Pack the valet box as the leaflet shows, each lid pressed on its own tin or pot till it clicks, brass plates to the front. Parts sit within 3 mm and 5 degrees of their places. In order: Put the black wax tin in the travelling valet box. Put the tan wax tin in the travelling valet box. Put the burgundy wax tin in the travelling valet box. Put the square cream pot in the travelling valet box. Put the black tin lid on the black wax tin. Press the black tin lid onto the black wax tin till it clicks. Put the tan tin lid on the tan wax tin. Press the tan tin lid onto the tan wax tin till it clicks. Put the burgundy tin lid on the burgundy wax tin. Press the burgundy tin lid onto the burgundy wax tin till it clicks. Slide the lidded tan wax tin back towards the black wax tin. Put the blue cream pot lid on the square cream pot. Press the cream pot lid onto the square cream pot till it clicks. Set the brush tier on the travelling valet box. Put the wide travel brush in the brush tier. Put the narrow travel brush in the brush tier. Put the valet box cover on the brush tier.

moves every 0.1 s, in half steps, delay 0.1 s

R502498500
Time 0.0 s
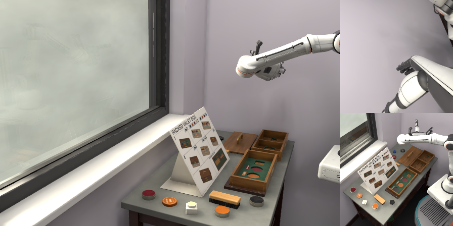C516 R625555699511485598593537496136t521485675i530648677m506649678r482650673l460647646e682526616

Ri499500500m500497500
Ri497500500m500473498r500485502l500497502
Ri494500500m501438479r501441491l502469509
Ri493500499m502424446r502417458l509424494
Rm503446440r503431425l510415454
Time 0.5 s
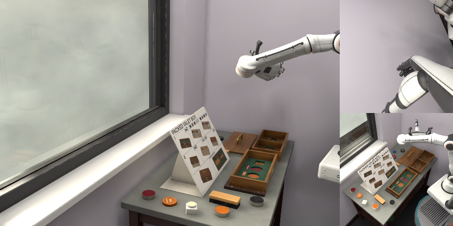C516 R625555699511485598593537496126t521485675i527648677m506615673r482625674l461637651e682526616

Rm502478458r502470436l506447436
Rm501496484l501487453
Rm500499491r501500492l500502479
Ri500501500m500500494r501500497l501501493
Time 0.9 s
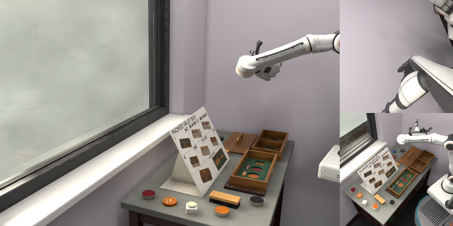C516 R625555699511485598593537496097t521484675i522643678m509562612r485557597l469554593e682526616

R502484492498498501500t500506501i500496500l501501495
R499462477495492505500t500511501i500490500
R494458457488486509500t500513501i500488500
R489476440479478511500t500513500i500489500
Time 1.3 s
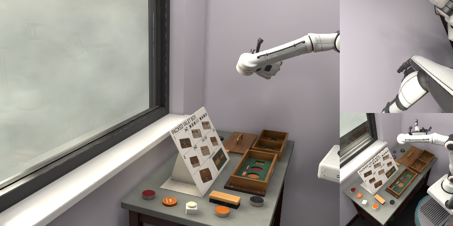C516 R625552697508487599593538497087t521491676i522637678m509562606r486557594l470556585e685525615

R485496431475474509500t500512500i500488500
R485506431474474506500t500512500i500488500
R485516435471474501500t500513500i500489500
R484520437472474496500t500512500i500490500
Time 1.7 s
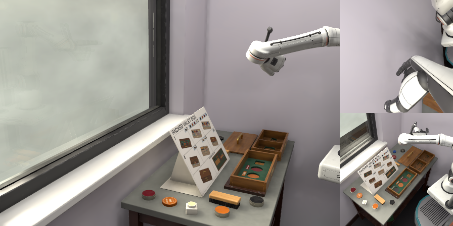C516 R620550683492504600589544506063t522507677i522621678m509562606r486557594l470556584e696522610

R484524437473474492500t500511500i500495500
R484526437474474490500t500503500i500496500
R484530437474474488500t500503500
R483534434475474484500i500496500m500500499r500500499
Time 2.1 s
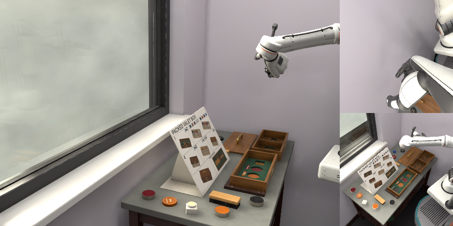C516 R615557668474524594590542514046t522520677i522613678m509562606r486557594l470556584e703521608

R483536434477472482500t500511499i500488499m500500496r500501497l501500497
R481540432480470481500t500502500i500498500m500500499r499500500l501500500
R482546430482470479500t500499500i500504500m500500501
R480550427484472480500i499507500r500500502
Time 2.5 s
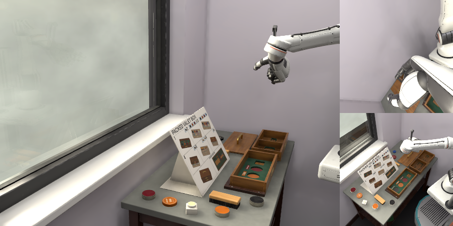C516 R610565653461543582591534526035t522526676i522604678m509562603r486557592l470556583e706521608

R479554425484470480500l500500501
R479560425486468480500
R479562425486470482500
R479564425488470483500
